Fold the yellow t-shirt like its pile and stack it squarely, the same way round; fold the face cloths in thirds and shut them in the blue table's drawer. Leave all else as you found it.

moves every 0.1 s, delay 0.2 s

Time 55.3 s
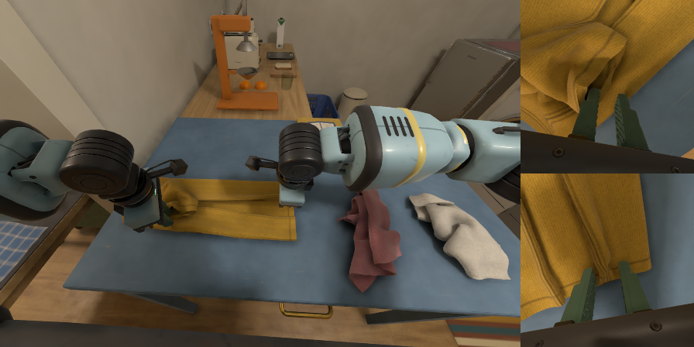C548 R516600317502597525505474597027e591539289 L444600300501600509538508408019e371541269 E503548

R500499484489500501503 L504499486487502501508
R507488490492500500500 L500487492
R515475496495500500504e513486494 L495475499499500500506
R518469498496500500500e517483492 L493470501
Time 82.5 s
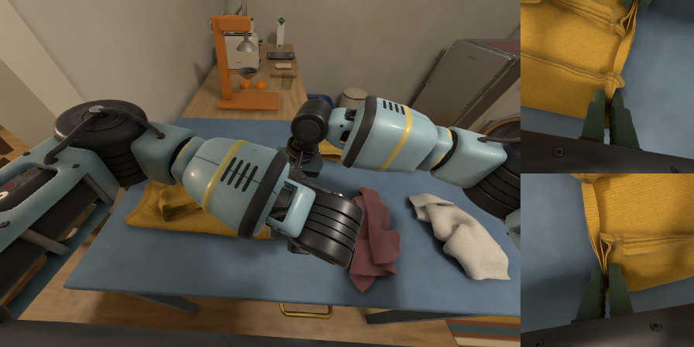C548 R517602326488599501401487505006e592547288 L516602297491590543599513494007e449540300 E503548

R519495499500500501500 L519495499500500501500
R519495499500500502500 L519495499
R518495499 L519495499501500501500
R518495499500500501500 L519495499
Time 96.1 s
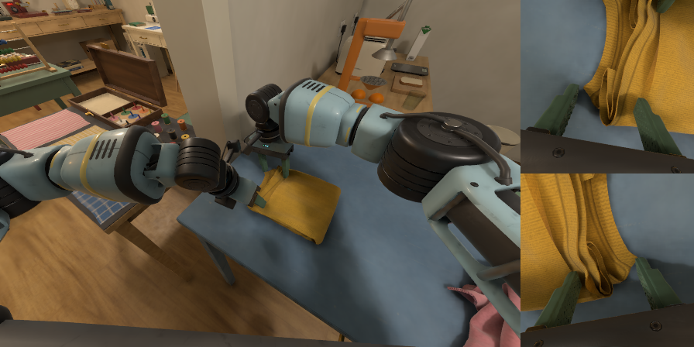C548 R510603342516598490417519552063e557542294 L495603317537589527584481449064e398552291 E503548

L500501501
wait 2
R501504499499500499496 L500501500499500499495
R502503499499500498490 L501501500499500499491
R502503499498500497500 L502501499499500498500
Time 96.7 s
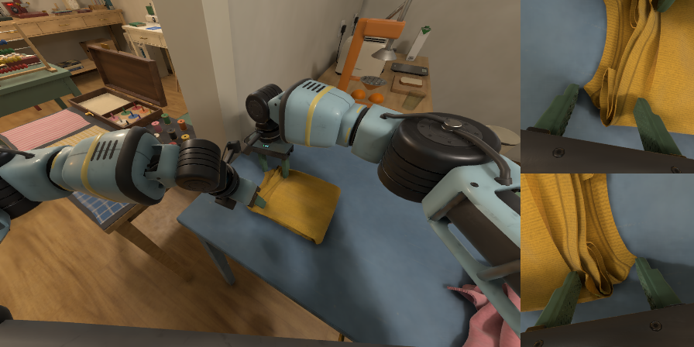C548 R510603342516598490417519552062e557542294 L495604317537589527584481449064e398552291 E503548

R503502498498500497496 L503501499499500498495
L503501499499501498500
R503502499499500498495 L503501499499501498495
R503502498498500497500 L503501499498500497500
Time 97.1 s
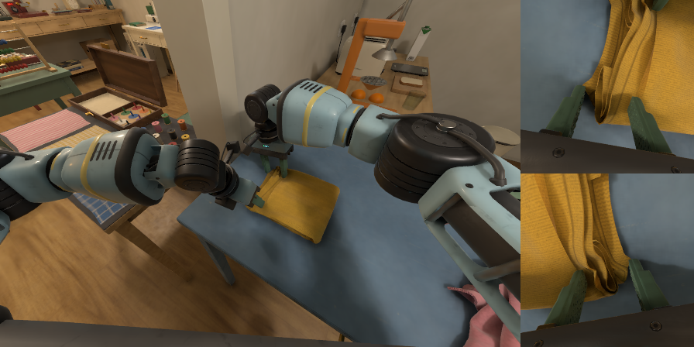C548 R511603342519598488417522551049e556542294 L495604316539588526583478449050e397553290 E503548

R503501498498500497495 L503501499498500497495
L503501499
R503501499499500498495 L503501499499500498493
R503501499499500497500 L504501498499500498500
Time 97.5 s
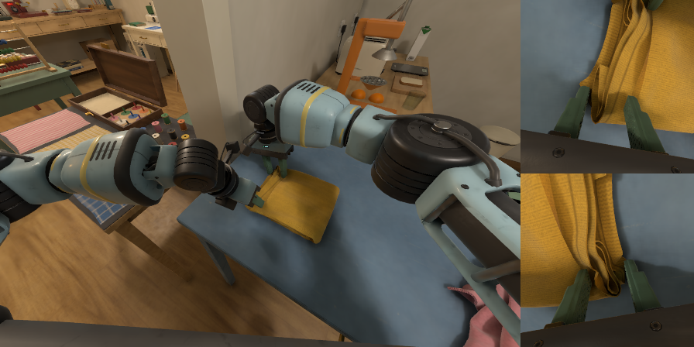C548 R512603341522597486418526551039e554542294 L496604316542588524582474449041e397554290 E503548

R502501499499500498495 L502501499499500498496
R502501498499500499500 L503501499499500498500
R503500498499500499494 L503500499499500498494e500498500
R503500499499500498500
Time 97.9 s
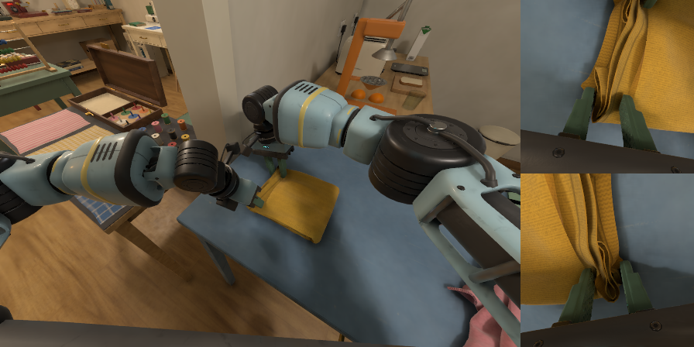C548 R513603341524596485419529551030e553542294 L497604315544587522582471450030e397554290 E503548

R502500499499500498495 L502500499499500499495
R502501498499500498500 L502500498499500498500
R502500499499500499500 L502500499499500498500
hold
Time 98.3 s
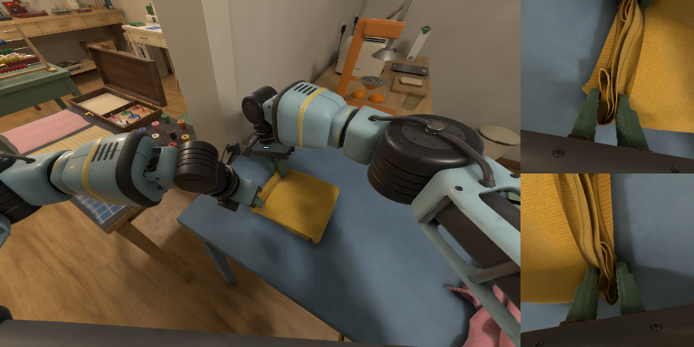C548 R514603340527595484419531550020e553542294 L498604315546586521581469450019e396554290 E503548

R501501500
R501501500500500500494 L501500500500500500495
L501500499
R500500500
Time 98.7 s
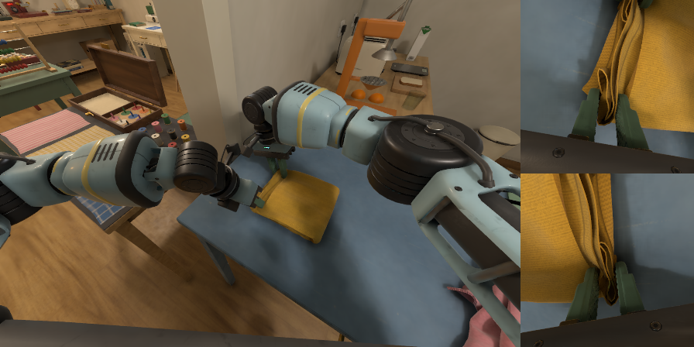C548 R514603340527595483420532550020e553542294 L499604314547586521580467450019e396555289 E503548

hold
hold
R501501500500500500494 L500500500500500500495
hold
L501500500
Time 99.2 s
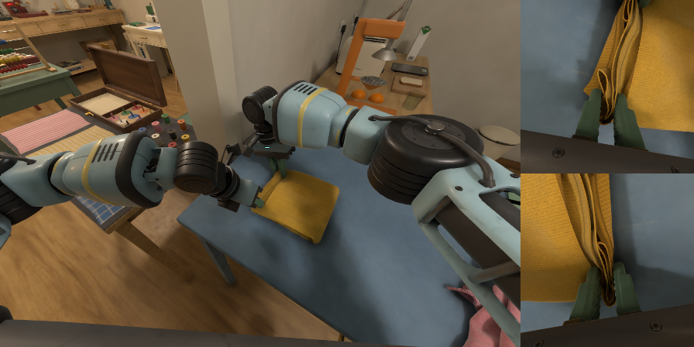C548 R514603340528595483420533550016e553542294 L499604314547586521580467450015e396555289 E503548

R500501500500500500494 L501500500500500500496
hold
R500501500
R501501500500500500495 L500500500
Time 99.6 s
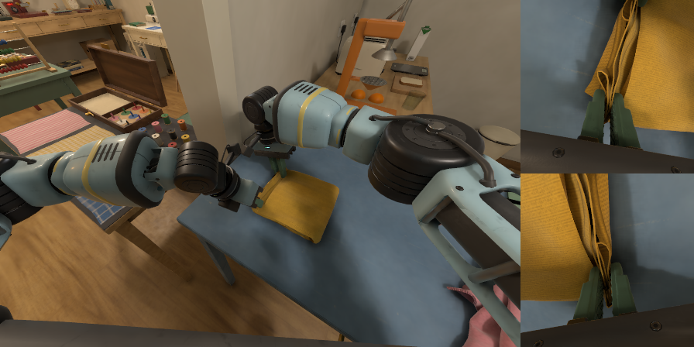C548 R515603340528594483420533550010e553542294 L499604314547585521581467450008e397555290 E503548

R501501500500500500495 L501500499
hold
hold
R500502500
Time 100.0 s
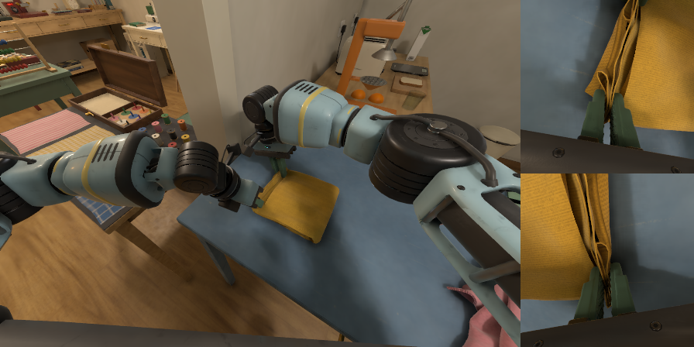C548 R515602340528594483420533550009e553542294 L499604314547585521581467450008e397555290 E503548

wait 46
R500501500501500501500 L500500500500500501500
hold
L500500500500500501500
R500501500500500501500
hold
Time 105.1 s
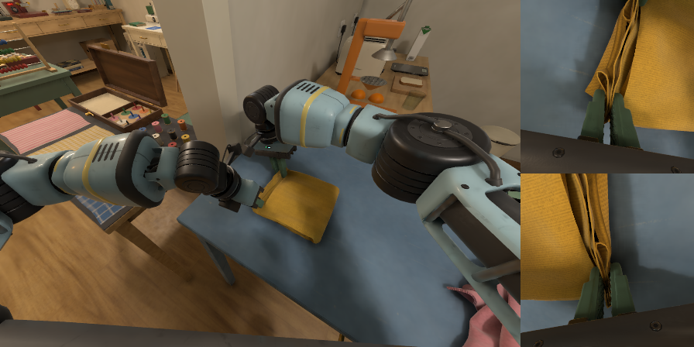C548 R515602339527595483420532550009e554542294 L499604314547586521581468450008e397554290 E503548

hold
hold
R501496500 L501494500
R501490500 L502489499
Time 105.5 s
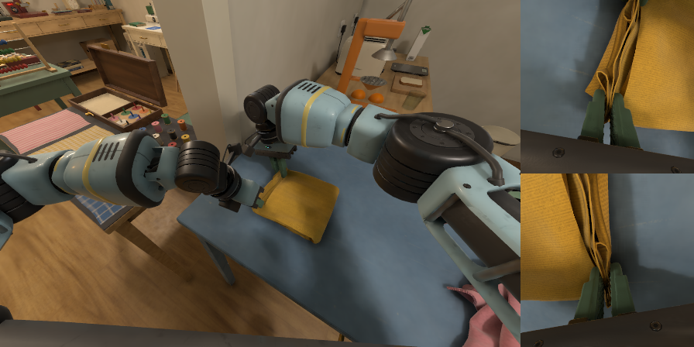C548 R515602339527595483419531550009e555542294 L499604314546586521581469450008e397554290 E503548

R502487500e503490500 L502487499
R502486499e503488500 L501486499
R501486499 L501486499
R501486499 L502487499
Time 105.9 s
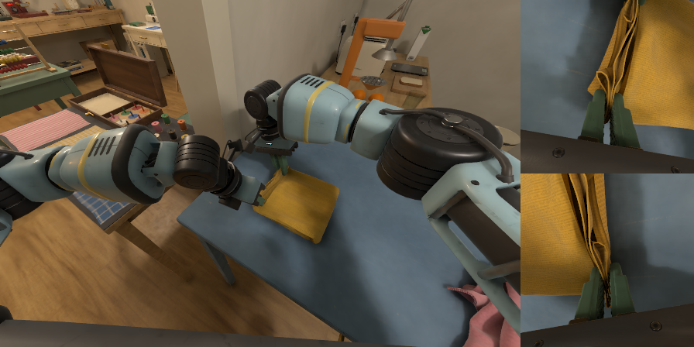C548 R515599339526595484419531550008e556539294 L500600313546586521581469450008e398552290 E503548

R502486499 L502486499
R502486499 L502486499
R502486499 L501487499
R501488499500500500500 L501488499
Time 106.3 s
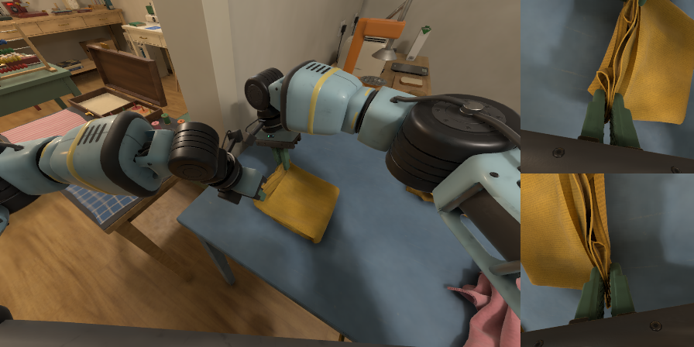C548 R516593339526595484419531550008e557536294 L501593313546586521581469450008e398549291 E503548

R501493500 L501492499
hold
hold
hold
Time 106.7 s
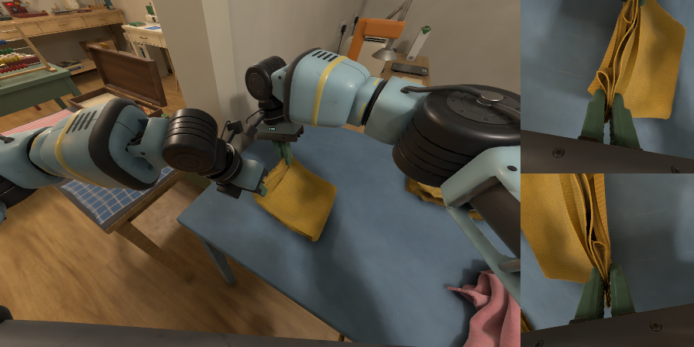C548 R517588338526595484419531550008e558533294 L501588313546586521581469450008e399547292 E503548

hold
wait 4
R503492497501500501500 L504493498501500502500
R507484495502500502500 L507485495502500503500e511485506
R510481495502500503500 L509481494502501503500e512483506
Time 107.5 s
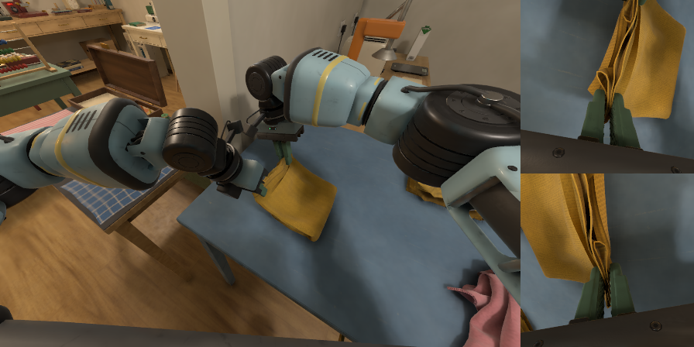C548 R517587338526595484419531550008e558533294 L501588312546586521581469451008e399547292 E503548

R510483494501500503500 L509482494501500503500e513485506
R509482495501500502500 L509483495501500502500e513486505
R509482494501500502500 L509483494502500502500
R511481493502500503500e521483494 L511482493502500503500
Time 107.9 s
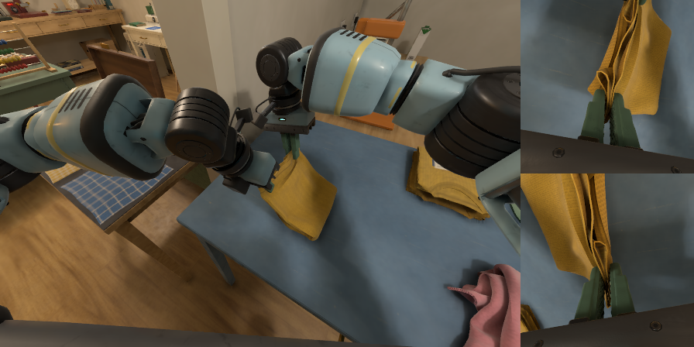C548 R521579336522597487418526551008e567529293 L505580310542588523582474449008e404540294 E503548

R514482491502500504500e524478492 L513482491502500504500
R515481491502500504500 L514481491502500504500
R514481491502500504500 L514481491502500504500
R514482491502500504500 L514482491502500504500
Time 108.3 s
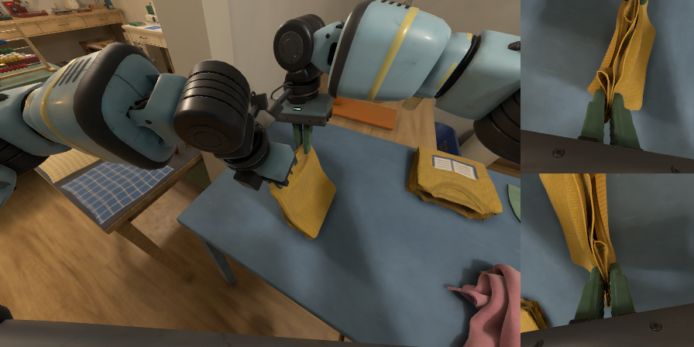C548 R526571332518598490417520551008e576522291 L510572307538589526583479449008e411534297 E503548

R514481492502500504500 L515481491503500504500
R515483492502500504500 L515483491503500505500
R515484492503500505500 L514484491503500505500
R515485492503501505500 L514485492503500505500
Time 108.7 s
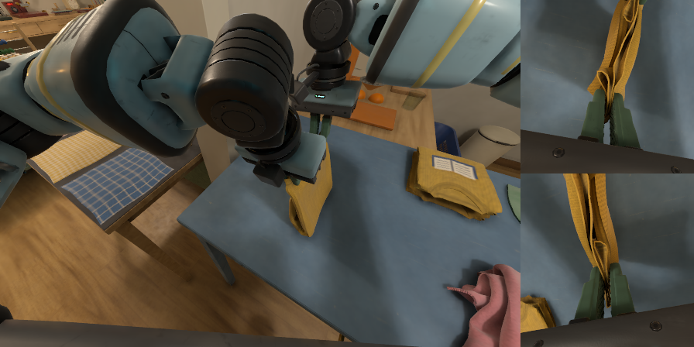C548 R532563329511599493415513552008e587518287 L517564303532590530584487448008e422526298 E503548

R515485491503501505500e523493487 L515485492503500505500
R515485492503500505500 L515485491503500505500
R514484493503500505500 L514485492503501505500
R514483496503504505500 L511483498504504505500
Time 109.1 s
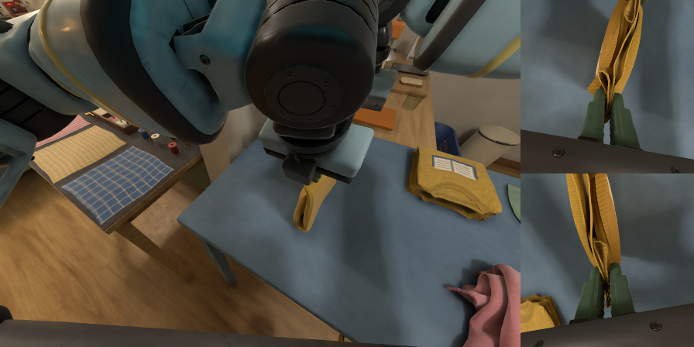C548 R539557325504600498415504553008e598515282 L523558299525591534585496447008e433518297 E503548

R513481499504507505500 L507481504504507506500e511485494
R513480501504509506500 L505480507504509506500e508486494
R512481502504509506500 L504480508504509505500e506487494
R510486505504510505500 L502485511504510505500
